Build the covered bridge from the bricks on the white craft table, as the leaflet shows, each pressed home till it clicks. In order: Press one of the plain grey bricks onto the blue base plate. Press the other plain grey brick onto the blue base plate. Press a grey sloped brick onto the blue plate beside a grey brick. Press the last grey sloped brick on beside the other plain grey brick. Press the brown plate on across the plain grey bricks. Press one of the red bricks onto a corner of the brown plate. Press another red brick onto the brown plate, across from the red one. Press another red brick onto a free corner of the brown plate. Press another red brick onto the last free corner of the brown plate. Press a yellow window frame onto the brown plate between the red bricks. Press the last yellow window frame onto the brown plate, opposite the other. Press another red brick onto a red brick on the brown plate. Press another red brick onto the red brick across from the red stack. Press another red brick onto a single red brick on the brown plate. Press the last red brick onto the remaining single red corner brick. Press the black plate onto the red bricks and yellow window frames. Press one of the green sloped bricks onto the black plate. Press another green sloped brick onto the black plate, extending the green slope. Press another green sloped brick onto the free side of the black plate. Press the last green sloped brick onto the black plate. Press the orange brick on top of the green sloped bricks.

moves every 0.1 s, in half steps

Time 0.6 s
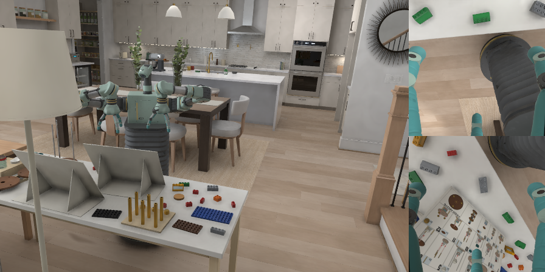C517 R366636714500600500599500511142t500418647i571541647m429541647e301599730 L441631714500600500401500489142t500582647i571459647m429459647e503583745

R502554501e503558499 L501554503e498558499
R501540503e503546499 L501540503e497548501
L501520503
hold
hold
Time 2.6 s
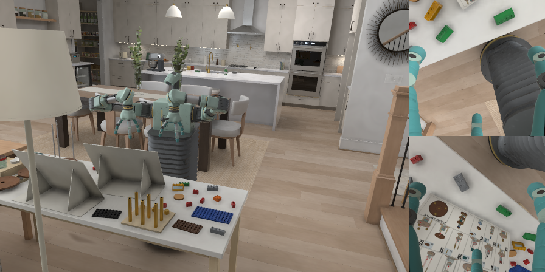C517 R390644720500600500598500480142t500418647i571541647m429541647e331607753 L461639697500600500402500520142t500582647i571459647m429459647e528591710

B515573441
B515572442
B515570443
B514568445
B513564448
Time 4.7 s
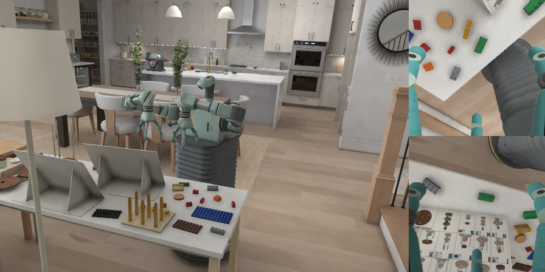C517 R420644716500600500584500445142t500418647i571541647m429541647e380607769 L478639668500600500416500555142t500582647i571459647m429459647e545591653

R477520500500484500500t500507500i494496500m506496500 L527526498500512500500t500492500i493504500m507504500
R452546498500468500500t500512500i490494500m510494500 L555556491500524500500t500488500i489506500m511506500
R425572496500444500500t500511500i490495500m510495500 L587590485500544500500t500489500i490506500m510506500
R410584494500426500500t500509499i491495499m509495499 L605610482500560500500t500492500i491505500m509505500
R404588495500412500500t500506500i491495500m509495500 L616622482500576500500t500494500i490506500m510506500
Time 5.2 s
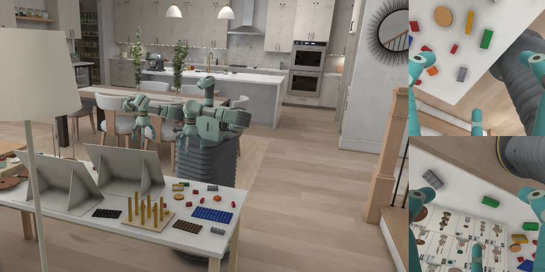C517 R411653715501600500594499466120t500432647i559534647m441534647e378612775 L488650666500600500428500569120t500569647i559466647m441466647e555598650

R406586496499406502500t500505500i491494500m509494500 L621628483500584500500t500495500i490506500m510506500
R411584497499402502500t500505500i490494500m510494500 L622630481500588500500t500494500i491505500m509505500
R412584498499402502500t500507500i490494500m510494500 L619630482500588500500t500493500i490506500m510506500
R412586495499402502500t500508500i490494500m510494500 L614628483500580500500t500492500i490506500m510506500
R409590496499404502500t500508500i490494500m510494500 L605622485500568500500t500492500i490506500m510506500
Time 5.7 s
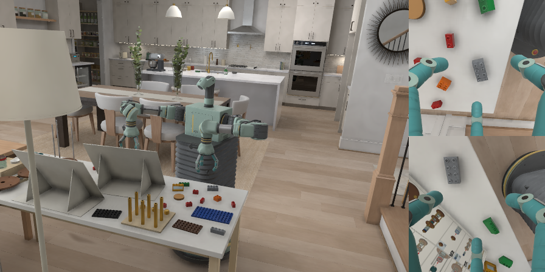C517 R393670714501600500596499529090t500442647i544525647m456525647e376618782 L510676662500600500476500597089t500558647i544475647m456475647e579612649

R409598496497410501500t500508500i490494500m510494500 L583606490500548500500t500491500i490506500m510506500
R415600497500422500500t500508500i489494500m511494500 L558588493500530500500t500491500i489506500m510506500
R437594499500446500500t500508500i489494500m511494500 L532556498500516500500t500492500i489506500m511506500
R462580500499468502500t500511500i489494500m511494500 L514530499t500489500i489506500m511506500
R483552501t500512500i489494500m511494500 Lt500488500i489506500m511506500
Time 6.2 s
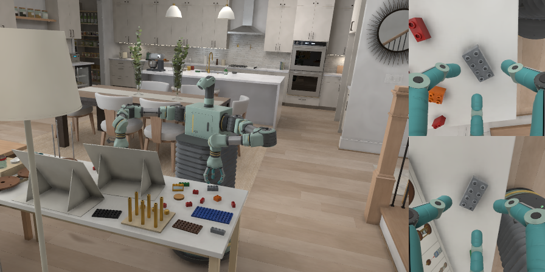C517 R378689713501600501572499569057t500455647i528516647m472516647e375625783 L522692661500600500498500600056t500544647i528484647m472484647e590621652

R494528501t500512500i489494500m511494500 Lt500487500i489506500m511506500
Rt500512500i495497500m505497500 Lt500487499i495503499m505503499
Rt500513500i495497500m505497500 Lt500487499i496503499m505503499
R502498501t500513500 Lt500493499i498501499m502501499
Rt500504498i492496497m508496497 Lt500494497i488507495m512507495
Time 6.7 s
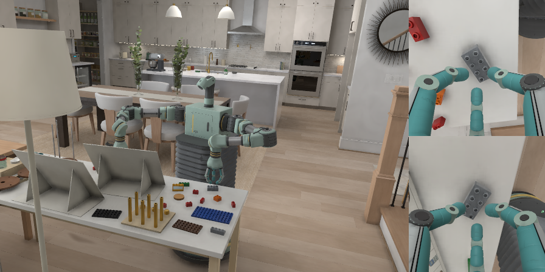C517 R377692713500600500571500571028t500476647i518510647m482511647e375627784 L522692661500600500499500600028t500525646i518489646m482489646e591621652

Rt500511495i483490491m517490491 Lt500498500i499501500m501501500
Rt500503500i501500500m499500500 Lt500498501
R502496504 L502496501
R502494504i509505504m491505504 Li499500500m501500500
Rt500499501 Lt500489495i485508492m515508492
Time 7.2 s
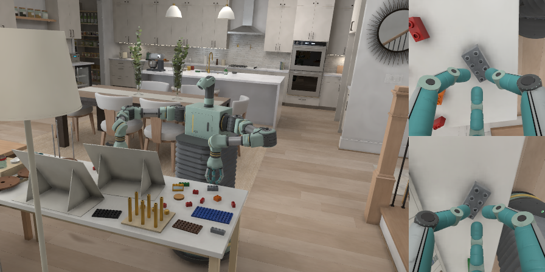C517 R377692713500600500571500571021t500481646i516509646m484509646e375627784 L522692661500600500499500600023t500522646i516491646m484491646e591621652

L501496503t500498500i501499500m499499500
Li505497502m495497502
hold
Lm496498502
hold
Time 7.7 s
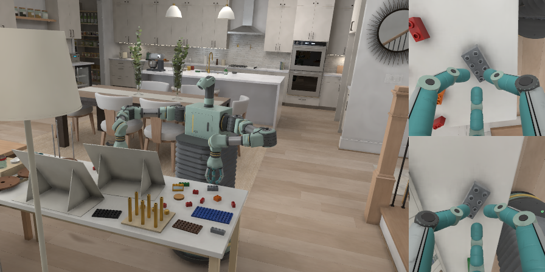C517 R377692713500600500571500571023t500480647i517509646m483510646e375627784 L522692661500600500499500600023t500519646i517490646m483490646e591621652

L500508500
L497524501500498500500
L497538501
L497544501
L499536502
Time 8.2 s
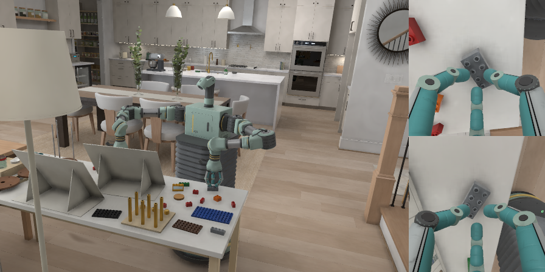C517 R377692713500600500571500571023t500480647i517509646m483510646e375627784 L521698660500600500498500600023t500520646i517490646m483490647e589623651

L501522503
hold
hold
hold
Lt500497500i497502500m503502500
Lt500498499i497502499m503502499
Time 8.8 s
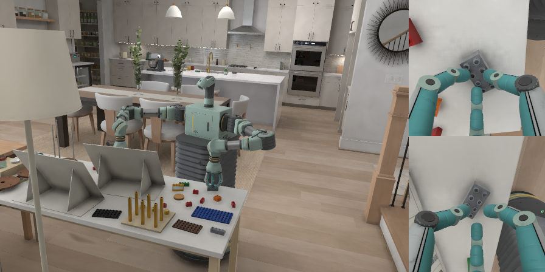C517 R377692713500600500571500571023t500480647i517509646m483510646e375627784 L521699661500600500498500600021t500519646i516491646m484491646e589625651

Lt500494497i492505496m508505496
Lt500494498
Lt500496499i495503498m505503498
hold
Lm505503499
Lt500496498i495503497m506504497
L502498501t500495498i494504497m507504497
L502480497t500494497i493505496m508505496
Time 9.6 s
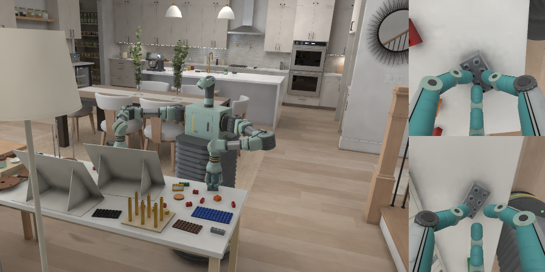C517 R377692713500600500571500571023t500480647i517509646m483510646e375627784 L521699661500600500498500600014t500516645i513492645m487492645e589625651

L503460488500496500500t500493497i491505496
L507442458500484500500t500492497i490506495m510506495
L512436423500470500500
L518440387500450500500
L519448362500434500500
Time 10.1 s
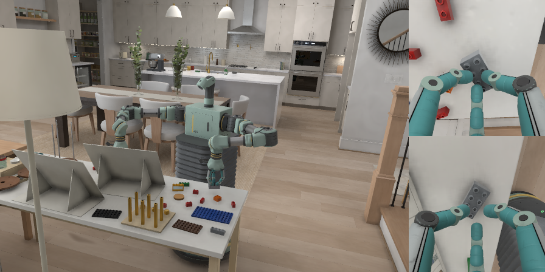C517 R377692713500600500571500571023t500480647i517509646m483510646e375627784 L523690648500600500481500598014t500516646i513493645m487493645e592621652

L522458347500420500500
L523470340500412500500
L524482339499408502500
L525494337497406501500
L525508337498408499500
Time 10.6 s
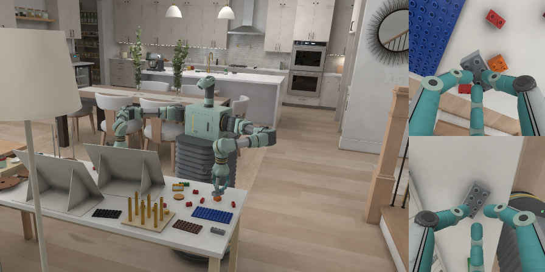C517 R377692713500600500571500571023t500480647i517509646m483510646e375627784 L526685620500600501434499575014t500516646i513493645m487493645e590620652

L523518340498414499500
L521528351498426499500
L520534369497440501500
L516540402497460501500
L511540436497476501500
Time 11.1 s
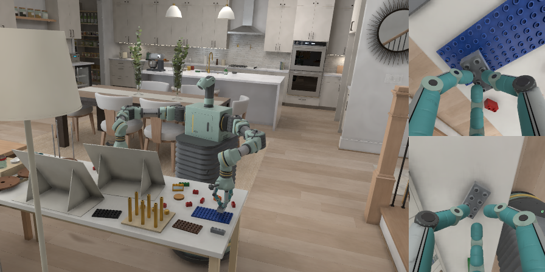C517 R377692713500600500571500571023t500480647i517509646m483510646e375627784 L531691591499600501406499534014t500516646i513493645m487493645e575624647

L507532466
L502520485
L502508497498498499500
L500502500
hold
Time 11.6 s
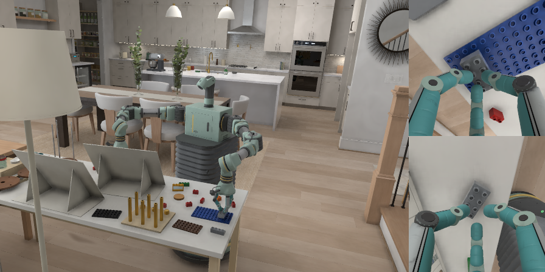C517 R377692713500600500571500571023t500480647i517509646m483510646e375627784 L531695588500600500405500531014t500516646i513493645m487493645e571627646

hold
hold
L499502506
L498504508
L498506508501500498500
L500506507
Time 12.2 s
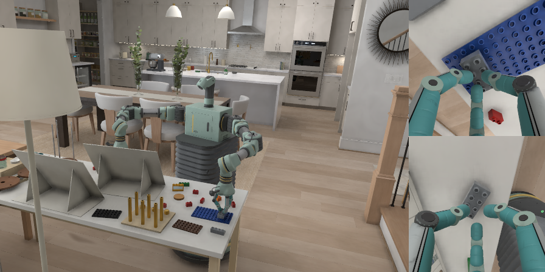C517 R377692713500600500571500571023t500480647i517509646m483510646e375627784 L531696588500600500405500531014t500516646i513493645m487493645e571627646

hold
hold
hold
L501508503
L501514503
L501522503499500497500
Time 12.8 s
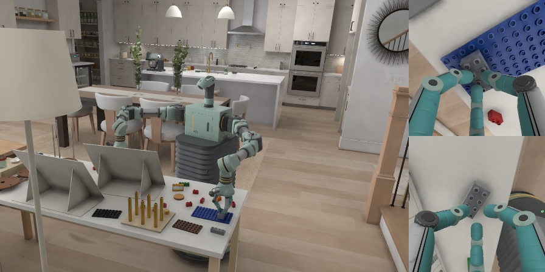C517 R377692713500600500571500571023t500480647i517509646m483510646e375627784 L531697589500600500405500531014t500516646i513493645m487493645e571627646

L501528503499500494500
L501534503
L501536503499500494500
L501536503
L501538503500500496500
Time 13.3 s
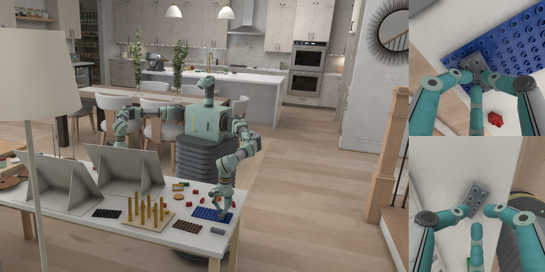C517 R377692714500600499571500571023t500480647i517509646m483510646e375627784 L530698589502600498405503531014t500515645i513492645m487492645e569628646

hold
hold
L503528502503500499500
L506520501503500502500
L506510501504500505500
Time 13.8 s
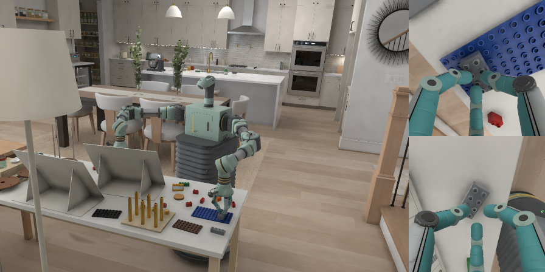C517 R377692714500600500571500571023t500480647i517509646m483510646e375627783 L530698589503600499405503530014t500515645i513491645m487491645e569628646

L506500501503500507500
hold
L503500502
hold
L501500503
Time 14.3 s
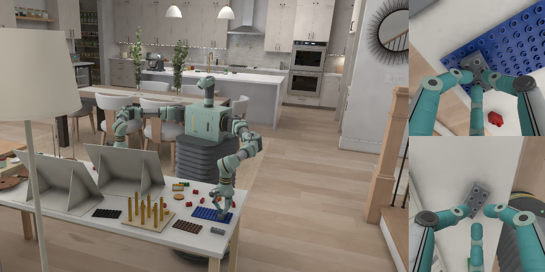C517 R377692713500600500571500571023t500480647i517509646m483510646e375627784 L531698588500600500405500531014t500516646i513493645m487493645e571628646

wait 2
Lt500493496i491505495m509505495
L501498503t500497498i496502498m504502498
Lt500502500i502499501m498499501
L501492506t500504501i504498502m496498502
L502472513i505497502m495497502
L500448526m495497501
L500416554m498499500
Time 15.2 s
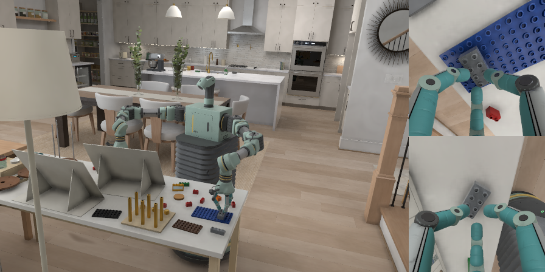C517 R377692713500600500571500571023t500480647i517509646m483510646e375627784 L531693590500600500405500531024t500520646i517490647m483490647e572626646

L498394583i500499500
L499382609i499500500
L498380626502500501500
L499380631
L497380634
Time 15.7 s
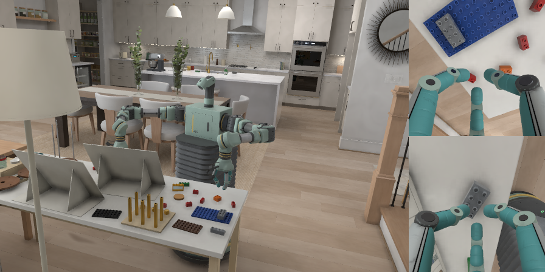C517 R377692713500600500571500571023t500480647i517509646m483510646e375627784 L530672611500600500405500531024t500520646i517490647m482490646e587615651

L497380634
L497380634
L499380635
L498378637
L498380637
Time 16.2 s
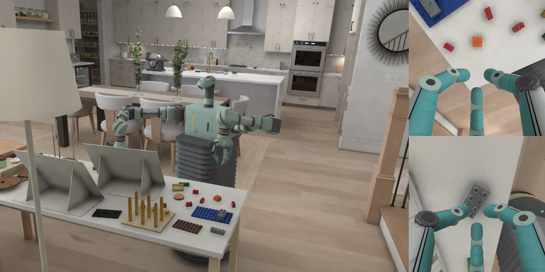C517 R377692713500600500571500571023t500480647i517509646m483510646e375627784 L529649637499600500405500530024t500520646i517490647m482490646e595605657

L496380636
L497380634
L497382632
L497396620
L497414604
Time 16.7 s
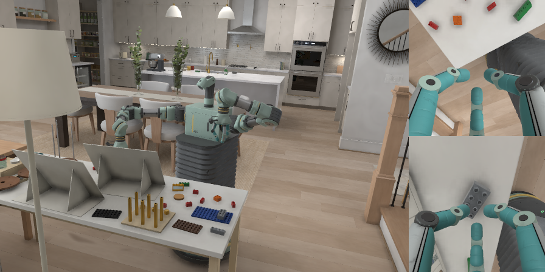C517 R377692713500600500571500571023t500480647i517509646m483510646e375627784 L528629659499600500405500531024t500520646i517490647m482490646e595593660

L498442572
L501468540
hold
hold
hold
hold
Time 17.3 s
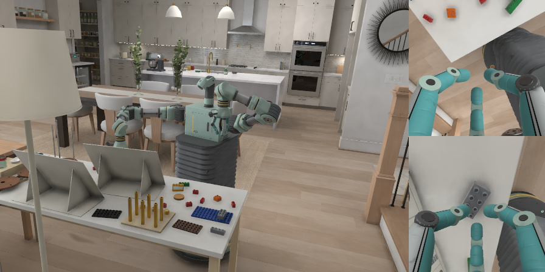C517 R377692713500600500571500571023t500480647i517509646m483510646e375627784 L528622668500600500405500530024t500520646i517490647m482490646e593589662

R500514500
R500530500
R500542500
R500540500
R499528502500500500500
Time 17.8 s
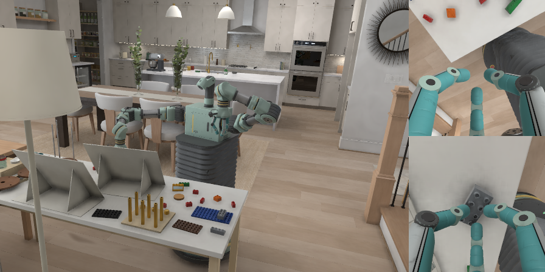C517 R377698713500600500571500571023t500480647i517510646m483510646e375629783 L528622668500600501405500531024t500520646i517490647m482490646e593589662

R501514503
hold
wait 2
Rt500502499i498499499m501499499
Rt500506498i493496497m507496497
hold
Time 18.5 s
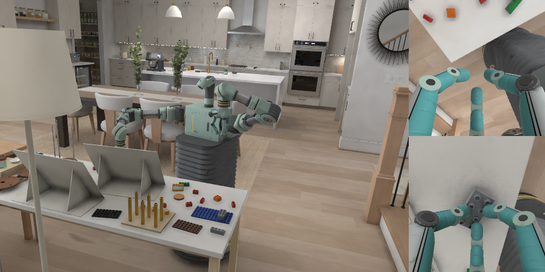C517 R377699713500600500571500571020t500481646i515509645m485509645e375630783 L528622668500600501405500531024t500520646i517490647m482490646e593589662

Rm505497498
Rt500505498
Rt500504498i495498498m504498498
R502486501t500505498i494497498m506497498
R502460501i493496497m507496497
R502428501t500506497i492496496m508496496
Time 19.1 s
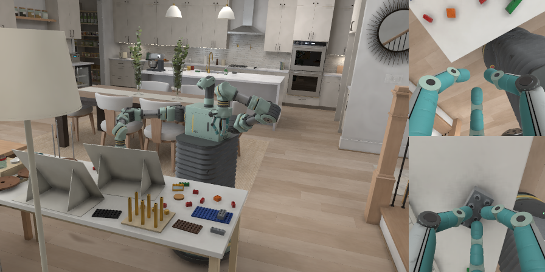C517 R377698713500600500571500571015t500484645i513507645m487507645e375630783 L528622668500600501405500531024t500520646i517490647m482490646e593589662

R502400501t500507497i491495495m509495495
R501404503t500505498i494497497m506497497
R502434501
R502466501
hold
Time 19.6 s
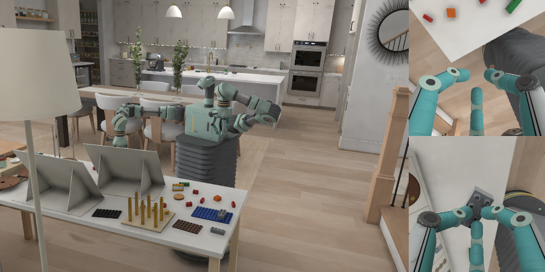C517 R377684713500600500571500571014t500484645i513507645m487507645e375622784 L528622668500600500405500531024t500520646i517490647m482490646e593589662

hold
hold
hold
B500499498
B502498492
B504496482
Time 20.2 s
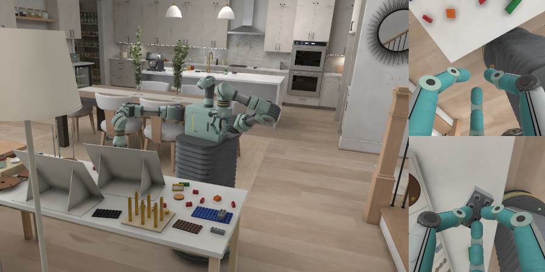C517 R377683714500600500571500570014t500484645i513507645m487507645e375622785 L527622668500600501405499531024t500520646i517490647m482490646e592589661

B506494472
B508492463
B510491454
B511489446
B512487439
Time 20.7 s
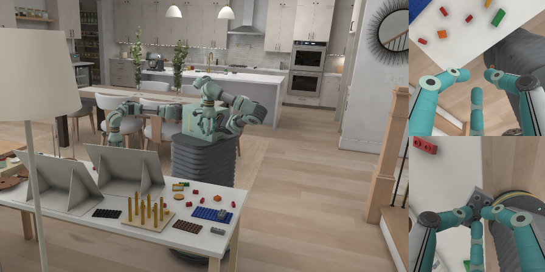C517 R363683733500600500580500559014t500484645i513507645m487507645e372622803 L506622666500600501410499544024t500520646i517490647m482490646e569589650

B514485432
B515483426
B516482422
B517482419
B517482416
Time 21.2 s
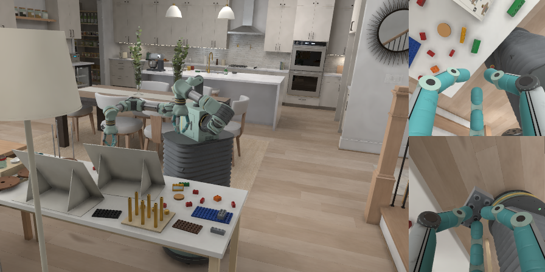C517 R346683774500600500593500536014t500484645i513507645m487507645e373622840 L466622672500600501425500566024t500520646i517490647m482490646e523589640

B517481414
B517481415
L502496504 B517481416
B516482418
B516483421
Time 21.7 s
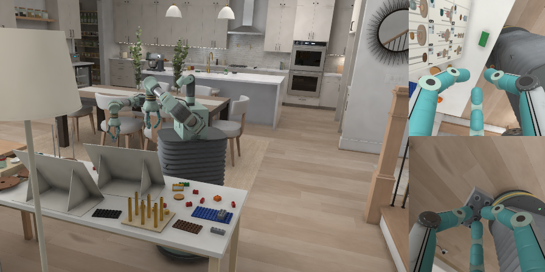C517 R341683820500600500600500509014t500484645i513507645m487507645e387622879 L428622689500600501446500584024t500520646i517490647m482490646e469589643

B515484426
B514485431
B513486438
B511488445
B510490453
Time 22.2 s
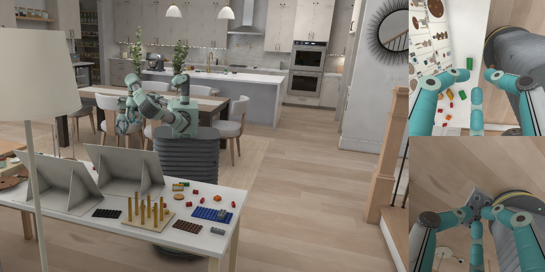C517 R348683864500600500598500482014t500484645i513507645m487507645e405622906 L397622714500600500471500596024t500520646i517490647m482490646e429589657

B508492462
B506494471
B504496481
B502498490
hold
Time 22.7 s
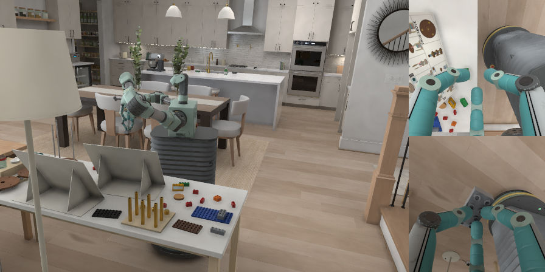C517 R353683879500600500596500473014t500484645i513507645m487507645e414622915 L388622725500600500480500598024t500520646i517490647m482490646e414589665

hold
hold
hold
R502498501
hold
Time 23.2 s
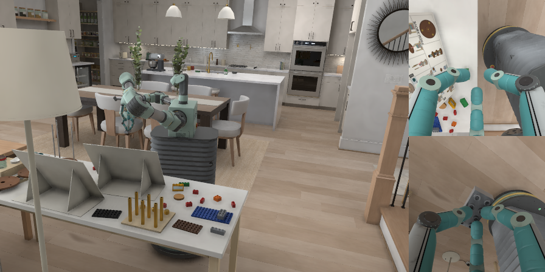C517 R353683879500600500596500473014t500484645i513507645m487507645e414622915 L388622725500600501480500598024t500520646i517490647m482490646e414589665

hold
L477524488500478500500t500499500i499501500m501501500
L452548475500452500500t500498499i497502499m502501499
L429572463500424500500t500495498i493504497m507504497
L419582460498406499500t500499499i498501499m502501499
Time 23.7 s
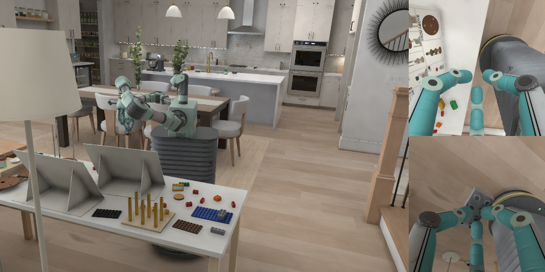C517 R353683879500600500596500473014t500484645i513507645m487507645e414622915 L381629722501600501456500590015t500517645i513493645m486492645e413593664

L421582461497396501500t500496499i495503498m505503498
L424578463497392501500t500493498i492505496m508505496
L430572464499390502500t500492497i490506495m510506495
L434568466499390502500t500503502i503498502m497498502
L436564467499390502500i508495504m493495504
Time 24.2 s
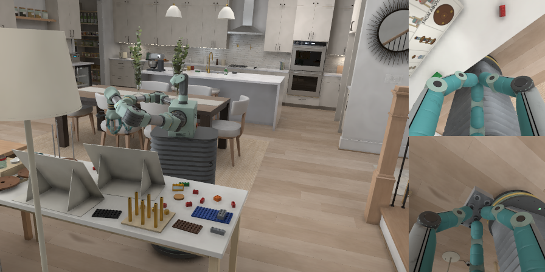C517 R353683879500600500596500473014t500484645i513507645m487507645e414622915 L366644715501600500408501539006t500513645i508495644m490495643e409603662

L437562468499390502500i508495504m493495504
L439562470499390502500
L441562471499390502500
L441562471499390502500
L441560471500390500500
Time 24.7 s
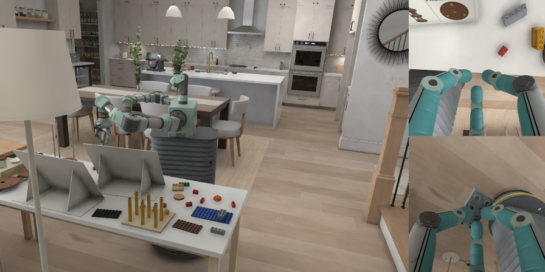C517 R353683879500600500596500473014t500484645i513507645m487507645e414622915 L354656709500600500406500467017t500517646i514492646m485491646e405612663

L441560471500390500500
L439562470500390500500
L437564468499388502500
L436568467499388502500
L432572465499388502500
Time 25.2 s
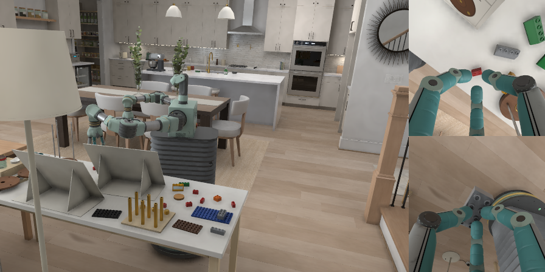C517 R353683879500600500596500473014t500484645i513507645m487507645e414622915 L341669703501600500453500412017t500517646i514492646m485491646e401621666

L428576465499390502500
L424584463500392500500
L423588462499400502500
L436588467499420502500
L452580475499446502500
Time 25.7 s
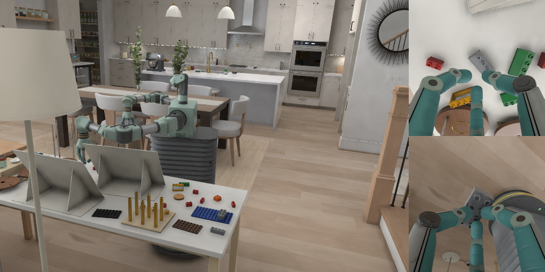C517 R353683879500600500596500473014t500484645i513507645m487507645e414622915 L328684696501600500513500401017t500517646i514492646m485491646e394631672

L472554485499470502500
L488528493
hold
hold
hold
L502516501
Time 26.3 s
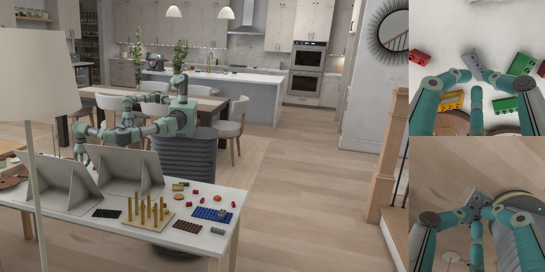C517 R353683879500600500596500473014t500484645i513507645m487507645e414622915 L324691694500600500526500403017t500517646i514492646m485491646e392636675

L501532503
L501542503
L501540503
L502526501
hold
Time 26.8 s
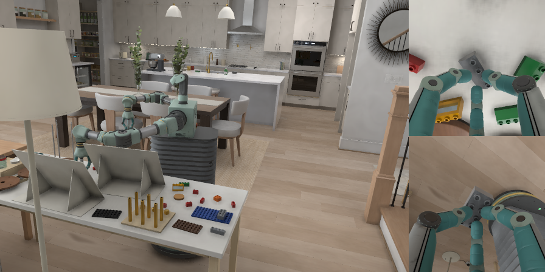C517 R353683879500600500596500473014t500484645i513507645m487507645e414622915 L324698695500600500525500403017t500517646i514492646m485491646e392639675

hold
hold
hold
Lt500495500i496502500m503502500
hold
Rt500503498i495497497m505497497 Lt500495500i496503500m504502500
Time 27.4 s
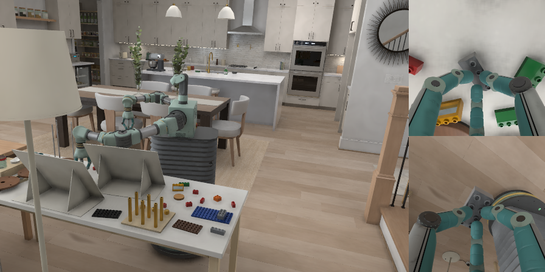C517 R353683879500600500596500473014t500484645i513507645m487507645e414622915 L324699695500600500525500403011t500512646i512493647m488493646e392640675

Lt500495500i496503500m504502500
Rm504498498 Lt500495500i496503500m504502500
Ri496498498 Lt500495500i495502500m504503500
Lt500495500i495502500m504503500
Li495503499m504503500
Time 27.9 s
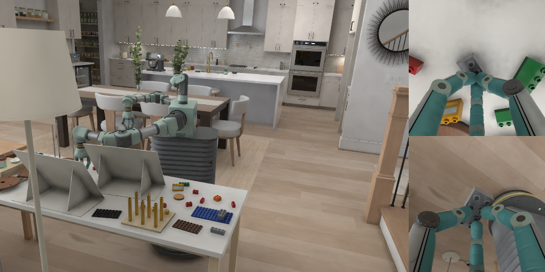C517 R353683879500600500596500473015t500484645i513507645m487507645e414622915 L324699695500600500525500403000t500507648i507495648m492495647e392640675

Lt500498499i498502498m501501499
Lt500495497i493505496m506503497
Lt500492495i489507493m510506494
Lt500490495i487508492m512507493
hold
Lt500490495
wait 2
R504498482500502500500 L504484500
R511498448500506500500 L508458502
R519496408500512500500 L526426511
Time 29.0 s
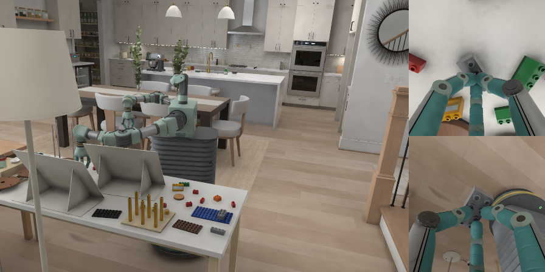C517 R354683875500600500596500472015t500484645i513507645m487507645e413622915 L324696695500600500525500403000t500507647i506495647m494495647e392639675

R525496375500520500500 L553396525
R529494353500524500500 L580378538
R531496343500530500500 L601368546
R531496338500530500500 L611368549
R531496338500530500500 L615370554
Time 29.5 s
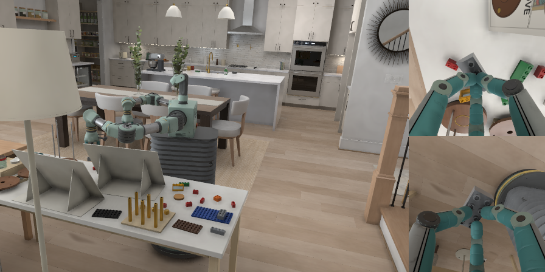C517 R359683847500600500590500456015t500484645i513507645m487507645e402624905 L340673702499600500525500403000t500507647i506495647m494495647e399628667

R530496347499528502500 L611378552
R529496365498522499500 L600390547
R522496399497516501500 L579416536
R514498438 L549446523
hold
